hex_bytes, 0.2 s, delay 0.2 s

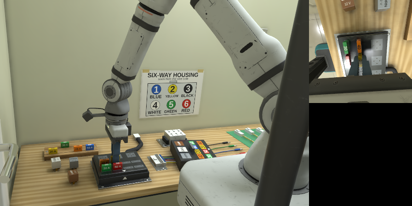R -96 426 763, 0 100 0, -36 0 93, 8. Base. Camera 488, 2 30 95, 100 -7 0

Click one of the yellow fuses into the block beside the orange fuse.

8007FF840800800800FFF800800800
